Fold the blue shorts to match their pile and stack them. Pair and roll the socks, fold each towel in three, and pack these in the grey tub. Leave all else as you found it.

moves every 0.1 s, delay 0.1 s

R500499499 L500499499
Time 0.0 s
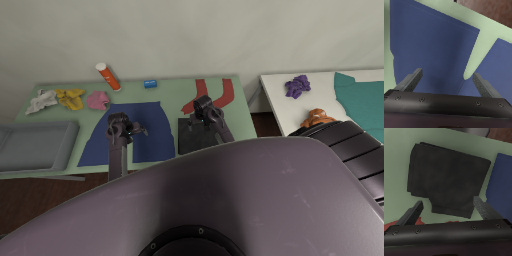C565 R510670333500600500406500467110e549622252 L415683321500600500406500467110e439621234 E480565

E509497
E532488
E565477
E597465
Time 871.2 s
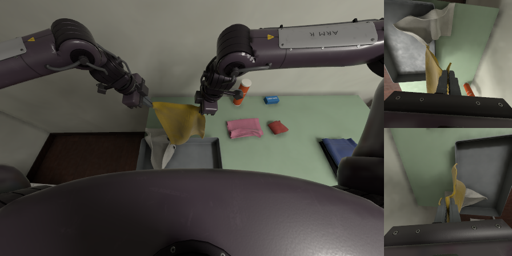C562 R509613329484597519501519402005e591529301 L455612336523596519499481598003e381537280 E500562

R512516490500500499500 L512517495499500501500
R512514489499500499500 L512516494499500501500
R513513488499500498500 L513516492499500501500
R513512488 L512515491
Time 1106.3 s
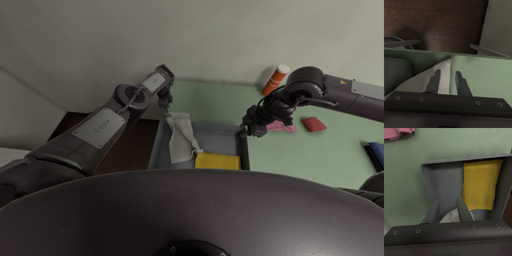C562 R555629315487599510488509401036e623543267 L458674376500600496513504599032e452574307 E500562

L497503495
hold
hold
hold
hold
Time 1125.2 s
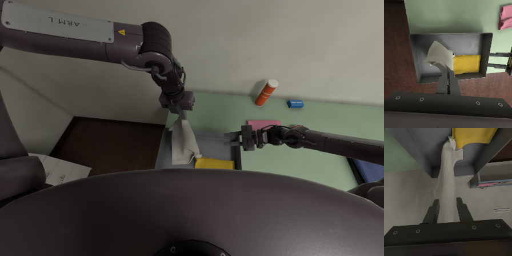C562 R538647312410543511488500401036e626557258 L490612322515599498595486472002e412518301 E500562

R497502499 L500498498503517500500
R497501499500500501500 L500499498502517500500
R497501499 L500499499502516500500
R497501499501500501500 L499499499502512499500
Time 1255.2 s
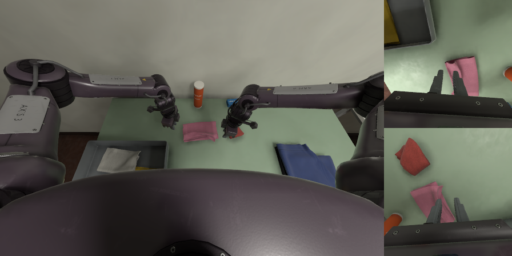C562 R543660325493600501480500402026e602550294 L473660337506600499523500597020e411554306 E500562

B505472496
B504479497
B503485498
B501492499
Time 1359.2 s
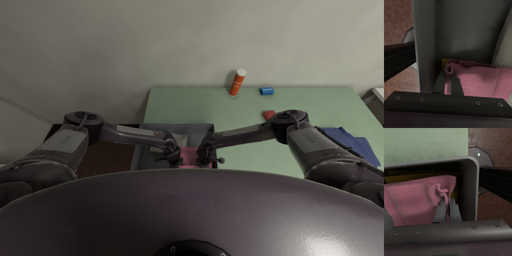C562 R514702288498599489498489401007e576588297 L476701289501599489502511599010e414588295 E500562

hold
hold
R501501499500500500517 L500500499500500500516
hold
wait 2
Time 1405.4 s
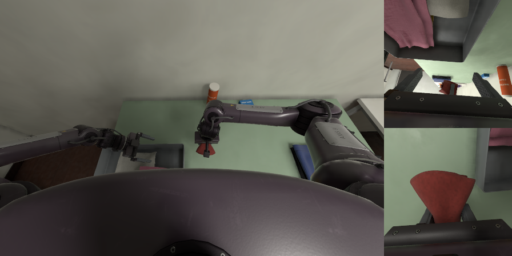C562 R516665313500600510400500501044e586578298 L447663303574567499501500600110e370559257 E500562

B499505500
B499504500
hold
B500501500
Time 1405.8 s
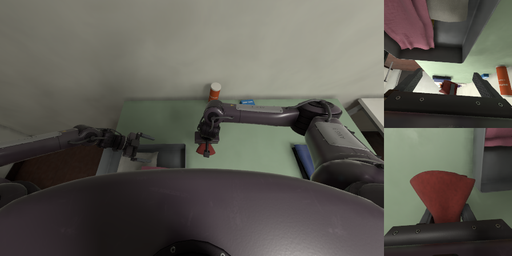C562 R516665313500600510400500501044e587578298 L447663303574567499501500600110e371559257 E500562

B500501500
B500503500
B500504500
B500506499
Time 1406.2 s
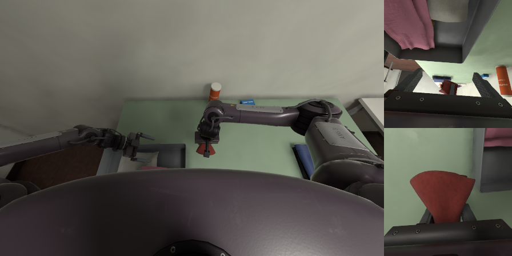C562 R515665313500600510400500501044e586578298 L446663303574567499501500600110e370559257 E500562

B499507499
B499508500
B499509500
B499510500
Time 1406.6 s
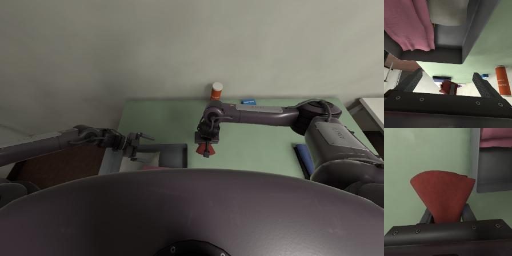C562 R515665313500600510400500501044e586578298 L446663303574567499501500600110e370559257 E500562

B499510500
B499510500
B499510499
B499509499
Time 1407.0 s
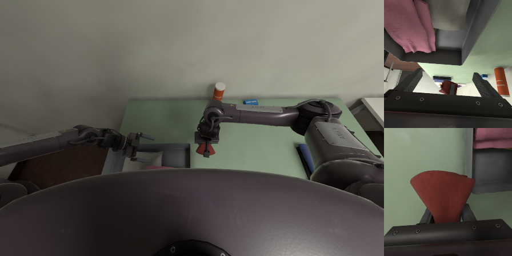C562 R515665313500600510400500501044e586578298 L447663303574567499501500600110e370559257 E500562

B500508500
B500508500
B499507500
B499505500
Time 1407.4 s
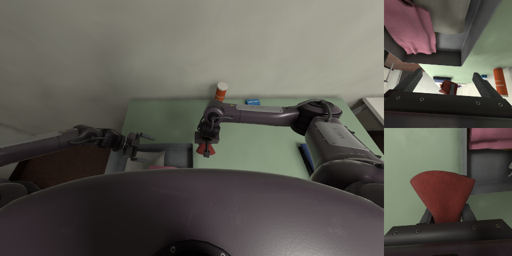C562 R515665313500600510400500501044e586578298 L447663303574567499501500600110e370559257 E500562

B500503500
B500502500
hold
B500501500
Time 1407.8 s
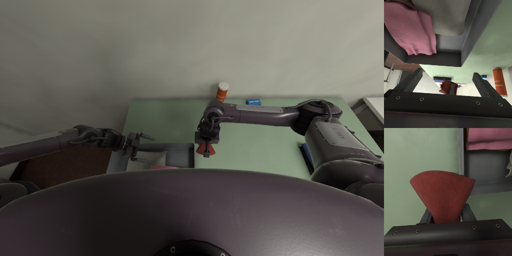C562 R516665313500600510400500501044e587578298 L447663303574567499501500600110e371559257 E500562

B500503499
B500504499
B499506500
B499507500
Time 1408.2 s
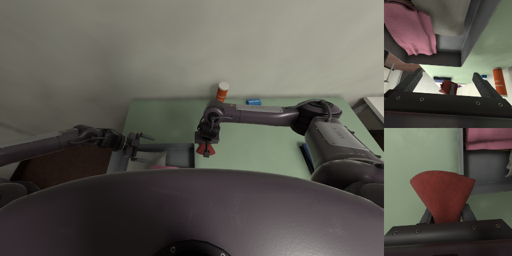C562 R515665313500600510400500501044e586578298 L446663303574567499501500600110e370559256 E500562

B499508500
B499508500
B499509500
B499510499
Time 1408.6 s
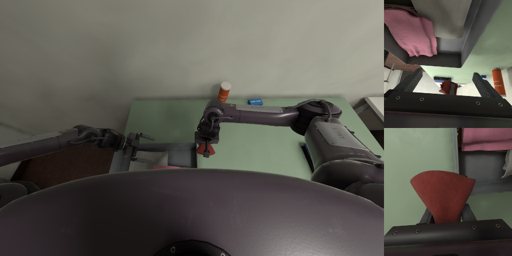C562 R515665313500600510400500501044e586578298 L447663303574567499501500600110e370559257 E500562

B500510499
B500510500
B499510500
B499510500
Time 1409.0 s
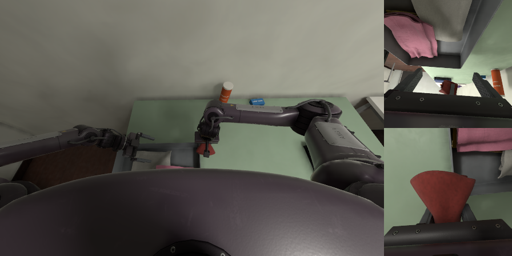C562 R515665313500600510400500501044e586578298 L447663303574567499501500600110e370559257 E500562

B499509500
B499508500
B499506499
B500505499
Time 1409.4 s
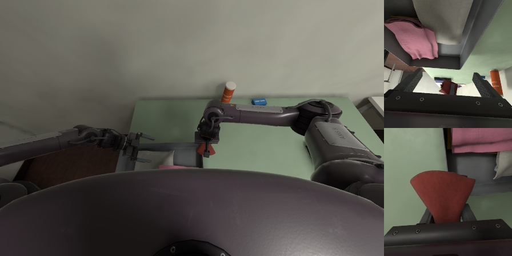C562 R516665313500600510400500501044e587578298 L447663303574567499501500600110e370559257 E500562

B500504500
B500503500
hold
B499507500
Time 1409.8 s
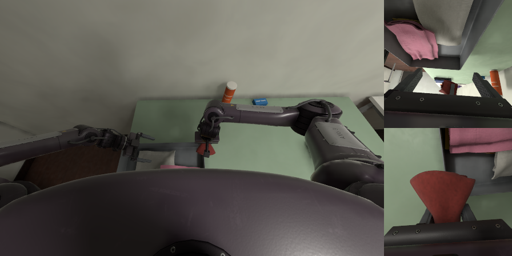C562 R516665313500600510400500501044e587578298 L447663303574567499501500600110e370559257 E500562

B498518500
B497531499
B497538498
B497538499
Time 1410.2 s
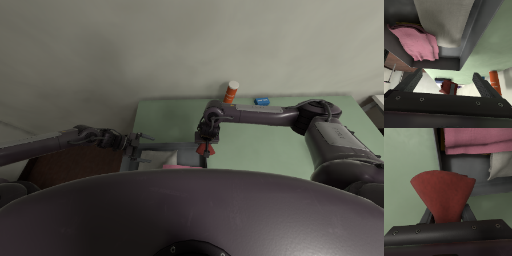C562 R514665313499600510400499501044e581578298 L445662303574567499501500600110e365559256 E500562

B497529499
B498515500
hold
hold
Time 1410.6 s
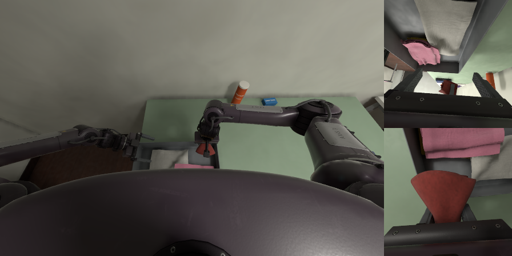C562 R518665313501599510400501501044e592578298 L449663304575566499501500600110e375559257 E500562

hold
hold
hold
hold
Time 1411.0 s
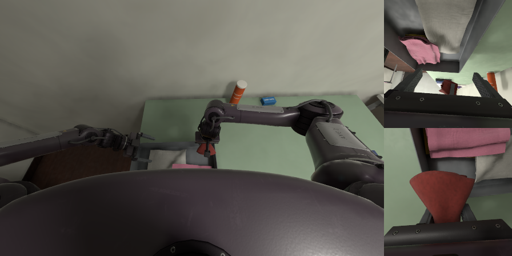C562 R515665313500600510400499501044e585578298 L446662303574567499501500600110e368559256 E500562

hold
hold
hold
L502499499
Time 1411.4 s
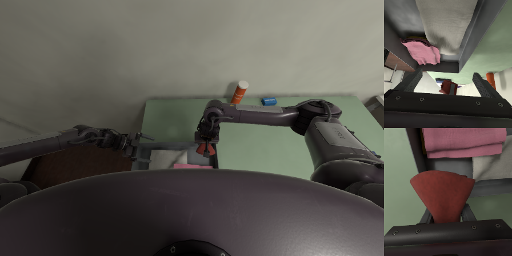C562 R516665313500600510400500501044e587578298 L447663303574567499501500600110e371559257 E500562

R500499499
hold
hold
hold
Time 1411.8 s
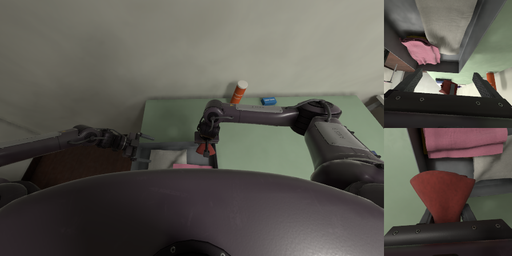C562 R515665313500600510400500501044e586578299 L446663303574567499501500600110e370559257 E500562

L502499499
hold
R501502498
R500507498500499500500
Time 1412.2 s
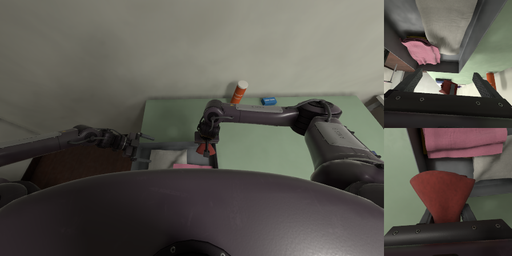C562 R515665313500600510400500501044e586579298 L446663303574567499501500600110e370559257 E500562

R499513498500498500500
R499517498499498500500
R499520498499498500500
R499521497
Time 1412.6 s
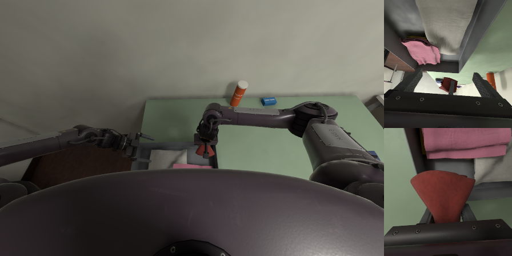C562 R515671313500600509400500499044e585582297 L446663303574567499501500600110e370559257 E500562

R499521497500498500500
R499520497499498500500
R500520498
R500520498
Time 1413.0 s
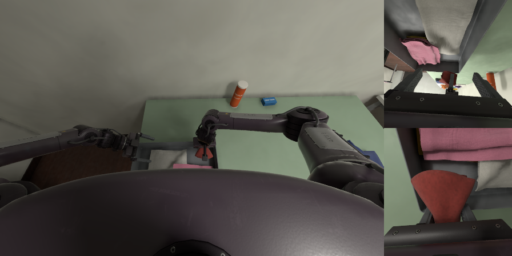C562 R514681312500600508400500496044e583586296 L446663303574567499501500600110e370559257 E500562

R500521497500499500500e493506499
R500520498499499500500e492505500
R499520498e493507499
R500521497e493508497
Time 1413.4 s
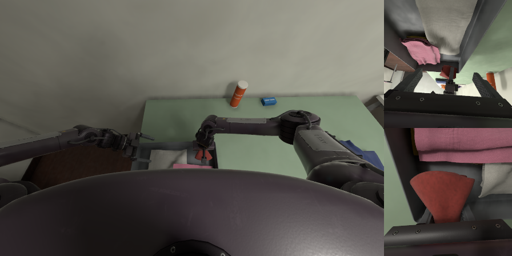C562 R513690312500600506400501495044e580589295 L446663303574567499501500600110e370559257 E500562

R500520498e493508497
R500520499499500501500e492508497
R500518498e492507498
R501513499
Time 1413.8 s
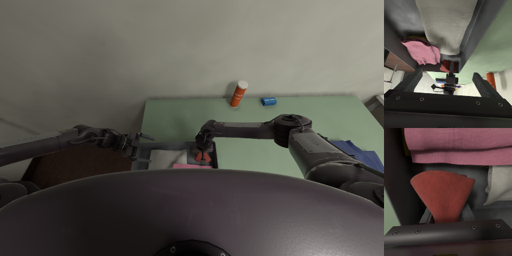C562 R513700311500600505400500495044e577592294 L446663303574567499501500600110e370559257 E500562

R501507498
hold
hold
hold
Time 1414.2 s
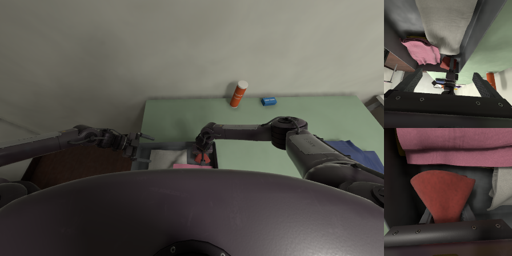C562 R513703311499600505400500495044e576593294 L446663303574567499501500600110e370559257 E500562

R501500500
hold
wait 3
R500500499
R499502499
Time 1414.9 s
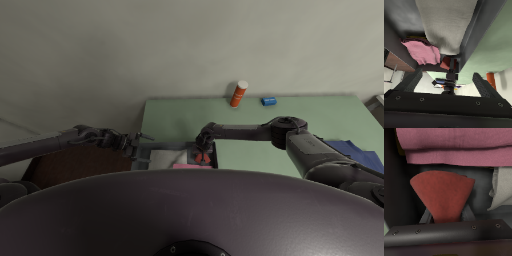C562 R513703311499600505400500495044e576593294 L446663303574567499501500600110e370559257 E500562

R499504498
R499504499
R499504499500500499500
R499504499
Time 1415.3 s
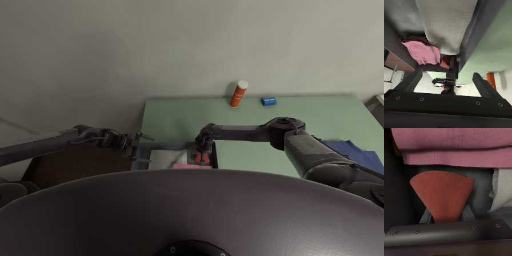C562 R512705311500600505400500495044e574594293 L446663303574567499501500600110e370559257 E500562

R499504499
R499504499
R499503498
hold
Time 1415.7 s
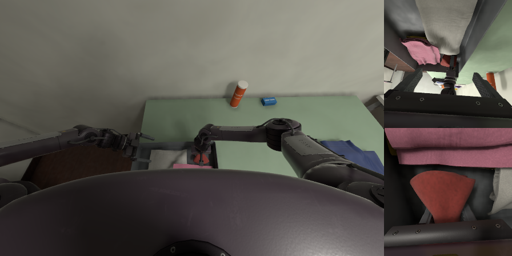C562 R511707311500600505400501495044e573595293 L446663303574567499501500600110e370559257 E500562

hold
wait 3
R500500499500501500526
hold
hold
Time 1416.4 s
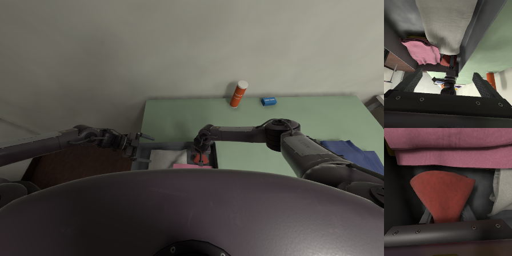C562 R511707311500600505400501496044e572595293 L446663303574567499501500600110e370559257 E500562

hold
hold
hold
hold
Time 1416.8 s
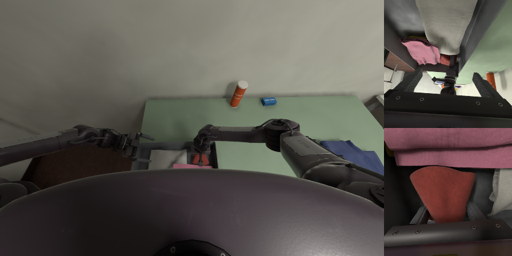C562 R511707311501600505400501496070e572595293 L446663303574567499501500600110e370559257 E500562

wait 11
R501499500500500500540
hold
R501499499
hold
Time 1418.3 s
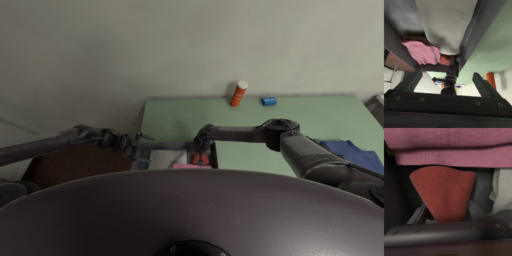C562 R511707311501600505400501496091e572595293 L446663303574567499501500600110e370559257 E500562

hold
R501500499
hold
hold
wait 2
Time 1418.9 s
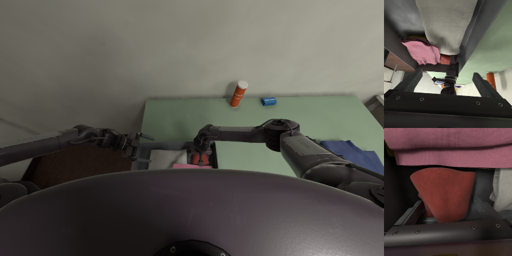C562 R511707311501600505400501496110e572595293 L446663303574567499501500600110e370559257 E500562

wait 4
R501497499
R501494499
R502492499501499501500
R502490498
R501489498
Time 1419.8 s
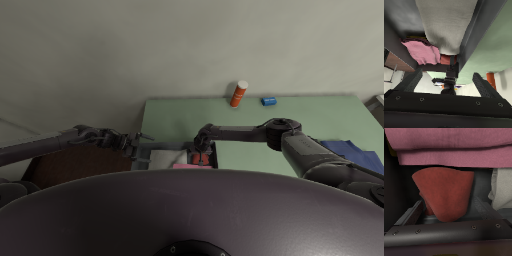C562 R511705311500600506400500495110e575594293 L446663303574567499501500600110e371559257 E500562

R501489498
R501490498
R501490498
R501489498e501494504
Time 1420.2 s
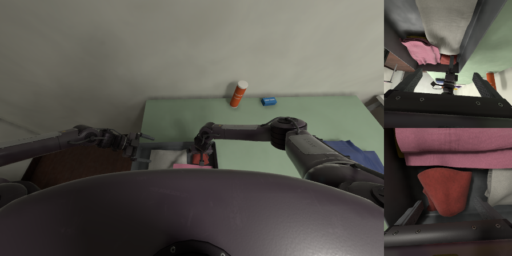C562 R511700310500600506400500495110e577593294 L446663303574567499501500600110e370559257 E500562

R501489498
R501490497499500500500
R502490498
R502490497
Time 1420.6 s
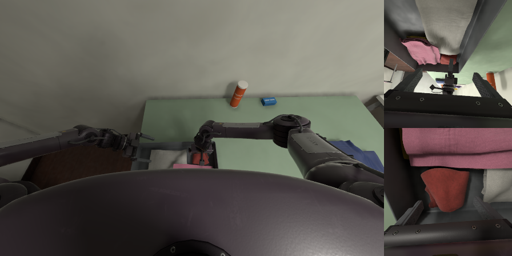C562 R511696309500600505400500495110e578591295 L446663303574567499501500600110e370559257 E500562

R501490497499500500500
R501492497
R501494498
hold
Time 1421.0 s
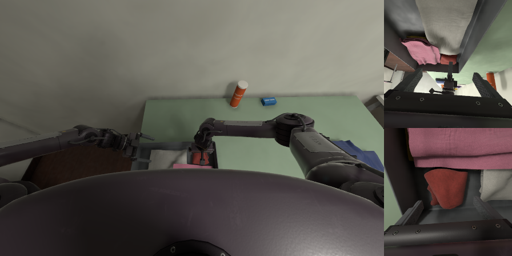C562 R512692309500600504400500495110e579590295 L446663303574567499501500600110e370559257 E500562

hold
hold
hold
R501491497 L501497498500500504500
R501481494500499500500 L500495496500499508500
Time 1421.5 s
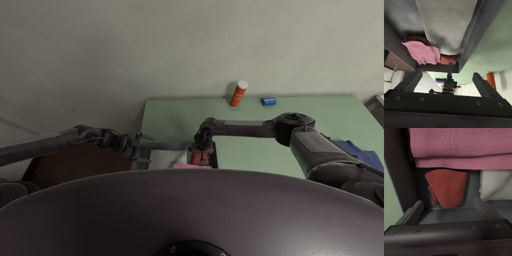C562 R512690308500600504400500495110e580590295 L446663303573569499501500600110e370559256 E500562

R503473491499498500500 L499492494500499512500
R504469489498498500500e507488505 L499491492500499514500
R505467487498497500500e507486506 L500489492500499515500
R505468486498496500500 L500489491500499516500
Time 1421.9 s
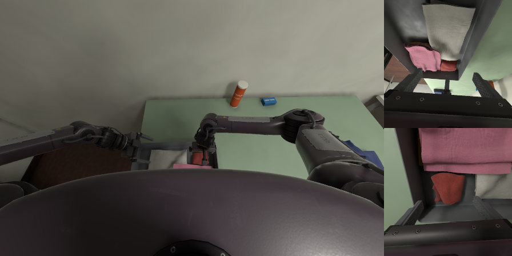C562 R513677304500600502400500492110e583585297 L446659301558582500499500600110e369555253 E500562

R506469484498496500500e507486505 L501489491500500516500
R508471483497496500500e505477510 L501489490500500516500
R510473482497495500500e505471512 L502488489500500516500
R512473481496495500500e506469510 L502488488500500515500
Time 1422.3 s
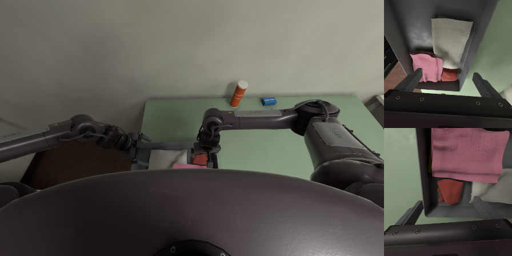C562 R516664297499600498401499485110e587575300 L445654297536593501499500600110e369554254 E500562

R514474478495494500500e507468508 L503488487499500515500
R515475476495493500500e509467506 L503487486499500516500
R517476475495493500500e510465504 L503487485499500516500
R518477475495493500500e513473499 L503487485500500515500
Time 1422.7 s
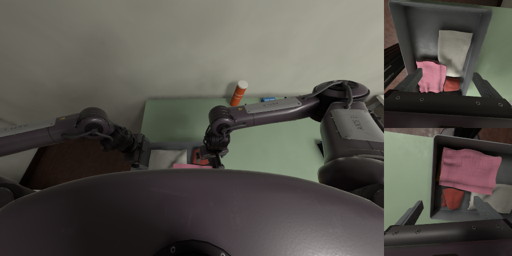C562 R522653287500600491403498475110e591561303 L446649291514599500499500600110e372555265 E500562

R515483479495494501500e513483495 L504489488500500512500
R511489485496495501500e509487497 L503492491500500509500e515497530
R506494492e503492499 L501496495499500505500e510498518
Le504499507
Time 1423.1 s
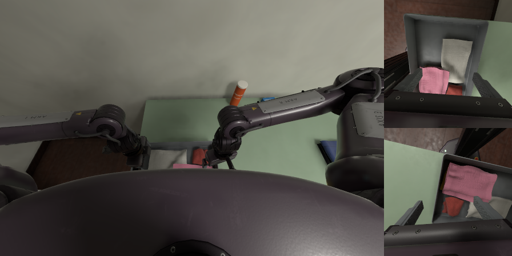C562 R526648281500599486405495469110e594555301 L446645288500600500499500600110e377555276 E500562

hold
hold
hold
hold
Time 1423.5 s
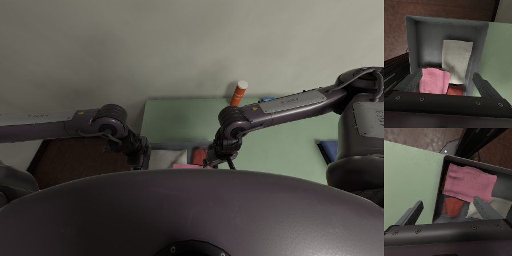C562 R527648281500599486405495469110e595555301 L447645288500600500499500600110e378556276 E500562

hold
hold
hold
hold
hold
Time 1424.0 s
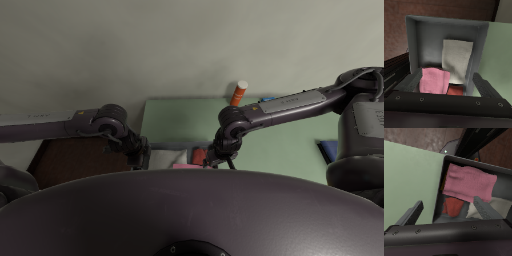C562 R527648281500599486405495469110e595555301 L447645288500600500499500600110e378556276 E500562

hold
hold
hold
hold
